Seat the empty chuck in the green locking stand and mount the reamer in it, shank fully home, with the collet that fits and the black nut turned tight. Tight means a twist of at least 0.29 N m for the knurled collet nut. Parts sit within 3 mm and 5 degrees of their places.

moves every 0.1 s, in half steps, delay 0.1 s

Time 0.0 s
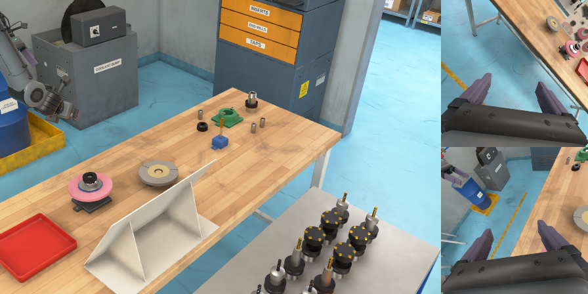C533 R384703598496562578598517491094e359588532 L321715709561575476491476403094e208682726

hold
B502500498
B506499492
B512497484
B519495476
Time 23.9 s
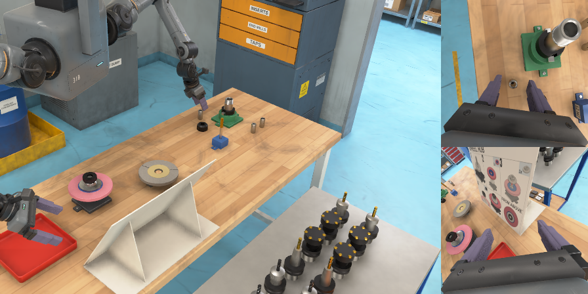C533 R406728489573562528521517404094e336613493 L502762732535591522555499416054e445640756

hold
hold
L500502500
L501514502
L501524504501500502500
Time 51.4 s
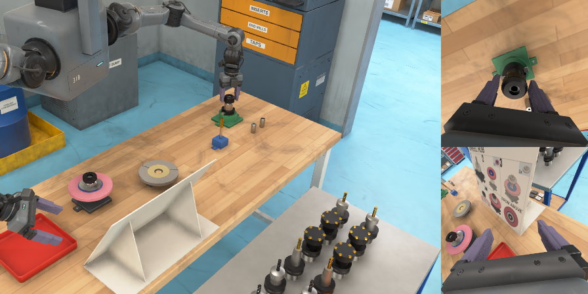C533 R406728489573562527521517404094e336613493 L532752731501600501591499541060e464661746

L500500500497392499500
L500500500497392499500
L500500500500392500500
L501500497500392500500e504496499
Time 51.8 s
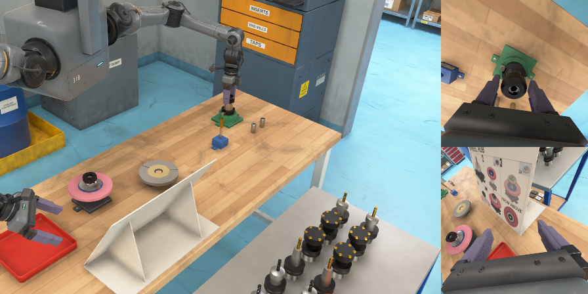C533 R406728489573562528521517404094e336613493 L532752732501600500531500595060e464662746

L499500498500392500500
L500498500499392498500
L500502500499402498500
L500500500498442501500
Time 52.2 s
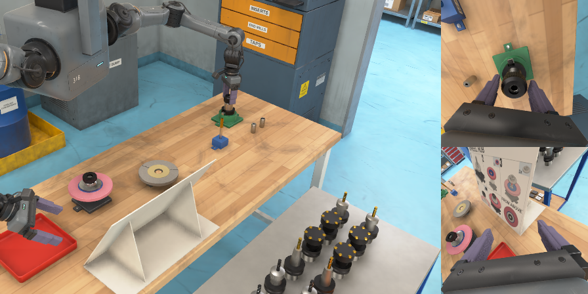C533 R407728489573562527521517404094e336613493 L532752731501600501451500587060e464662746

L500500500498482501500
hold
L500500500500500500460
L500500500500500500460
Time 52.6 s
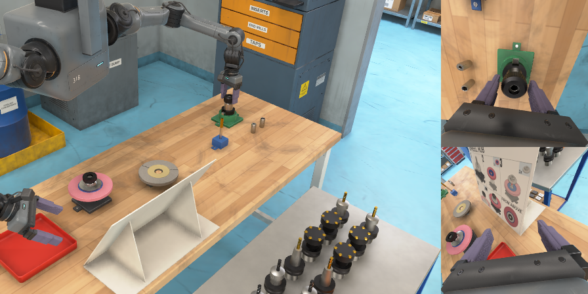C533 R406728489573562527521517404094e336613493 L532752731501600500430500571060e464662746

L500500500500500500460
hold
L498500501500500500460
L498500501500500500490
L500500500500510500490
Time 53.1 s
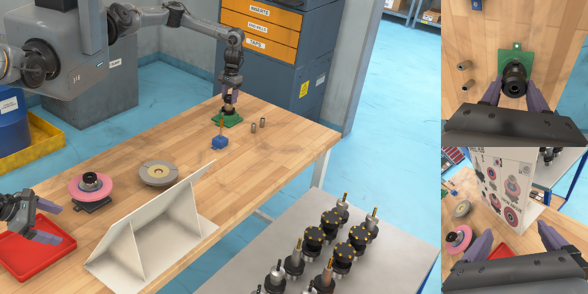C533 R407728489573562527521517404094e336613493 L532752731501600500430500571049e464662746

L500500500500550500490
L498500501502590499500
L498500501502606499500
L499500503503608501500
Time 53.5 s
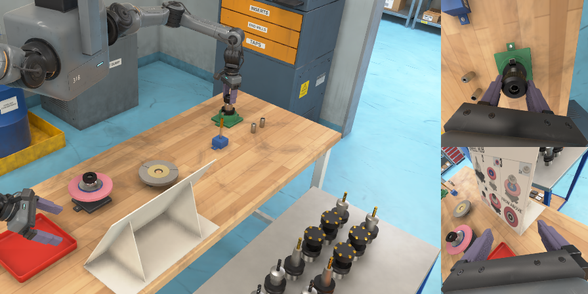C533 R407728489573562527521517404094e336613493 L532752731501600500460500592049e464662746

L501500502503608501500
L499500503502608499500
L498500501502608499500
L499500503502608499500
